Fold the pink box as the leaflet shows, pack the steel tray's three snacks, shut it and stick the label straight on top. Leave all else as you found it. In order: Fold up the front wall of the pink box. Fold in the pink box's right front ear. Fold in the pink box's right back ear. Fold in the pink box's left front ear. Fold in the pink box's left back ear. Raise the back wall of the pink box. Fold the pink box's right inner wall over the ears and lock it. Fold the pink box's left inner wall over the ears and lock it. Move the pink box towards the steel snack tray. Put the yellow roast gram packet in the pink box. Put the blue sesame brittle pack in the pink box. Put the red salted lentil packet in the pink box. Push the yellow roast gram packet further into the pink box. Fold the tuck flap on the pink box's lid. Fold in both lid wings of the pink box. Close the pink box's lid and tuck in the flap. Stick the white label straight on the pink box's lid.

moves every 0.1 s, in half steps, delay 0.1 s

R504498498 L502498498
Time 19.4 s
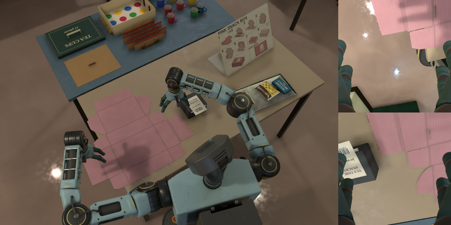C558 R502808452500600500403500474112t519434631i519566631m481566631r481434631e572764421 L404812378500600500597500526112t519566631i519434631m481434631r481566631e417760303

R504504498 L502504498
R504518500e496520499 L502518498e498520502
R502536500e496538499 L504534498e498540502
R502546500e496550499 L504544500e498554502
R502542498e496546499 L502542500e498550502
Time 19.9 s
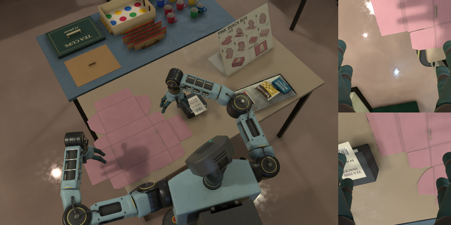C558 R502810452500600500403500474112t519434631i519566631m481566631r481434631e572767421 L404814378500600500597500526112t519566631i519434631m481434631r481566631e417762303

R502528498e498530498 L502528500e498532502
R504512498e498514498 Le498516502
hold
hold
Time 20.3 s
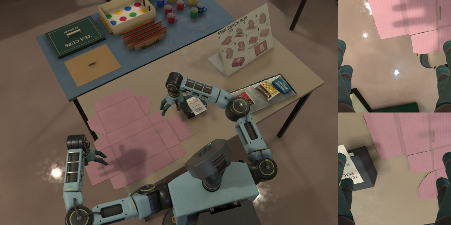C558 R502816452500600500403500474112t519434631i519566631m481566631r481434631e572773421 L404820379500600500597500526112t519566631i519434631m481434631r481566631e417768303

hold
hold
B498504503
B492514510
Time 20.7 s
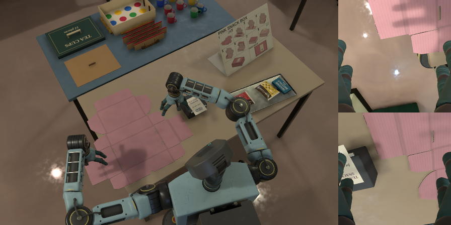C558 R502816452500600500403500474112t519434631i519566631m481566631r481434631e572773421 L404820378500600500597500526112t519566631i519434631m481434631r481566631e417768303

B485527519
B478539527
B473548533
B469553537
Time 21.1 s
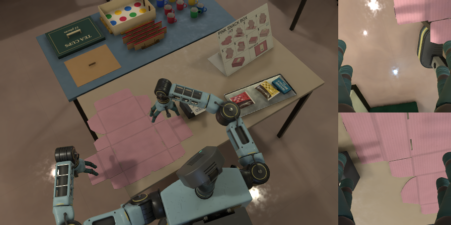C558 R486816440500600500405500469112t519434631i519566631m481566631r481434631e560772415 L392820361500600499595500531112t519566631i519434631m481434631r481566631e411768289

B468555539
B469553538
B472548534
B476540528
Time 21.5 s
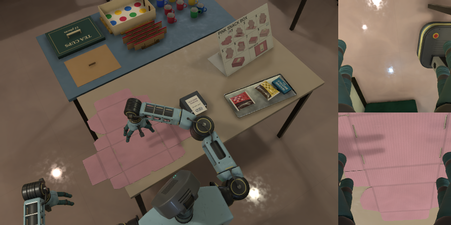C558 R455816414501600500409501459112t519434631i519566631m481566631r481434631e532772398 L370820325501600500591500541112t519566631i519434631m481434631r481566631e398768257

B483530521
B490518513
hold
hold
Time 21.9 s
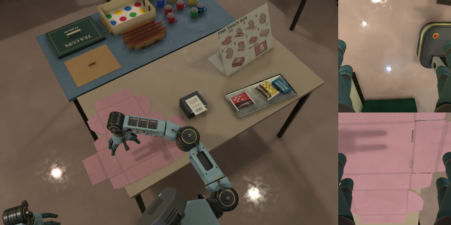C558 R441816400501600500411501454112t519434631i519566631m481566631r481434631e517773387 L361820307501600500589499546112t519566631i519434631m481434631r481566631e391768238

hold
hold
L499500492
hold
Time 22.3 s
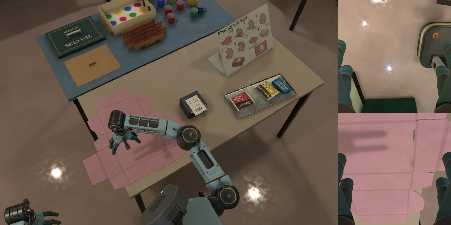C558 R442816402500600500411500454112t519434631i519566631m481566631r481434631e517773387 L362820308500600500589500546112t519566631i519434631m481434631r481566631e392768238

hold
hold
hold
hold
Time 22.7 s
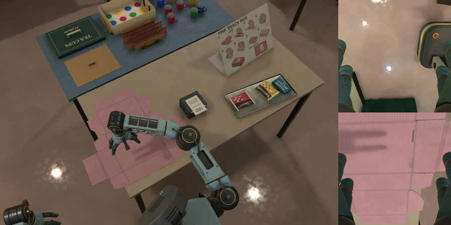C558 R442816401500600500411500454112t519434631i519566631m481566631r481434631e516773386 L362820308500600500589500546112t519566631i519434631m481434631r481566631e392768237

hold
hold
R500502496496496502500
R493504493493490509500
R484510486486482516500
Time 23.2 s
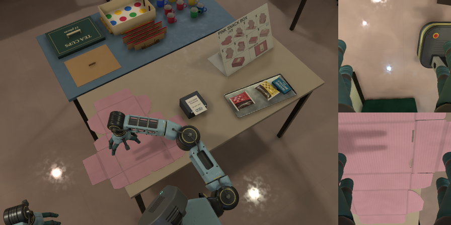C558 R442816401500600500411500453112t519434631i519566631m481566631r481434631e516773386 L362820308500600500589500546112t519566631i519434631m481434631r481566631e392768237

R473512477479476525500e505514507
R464512470472468534500e505518509
R453510465469462544500e514528512
R445504464467458556500e516538516
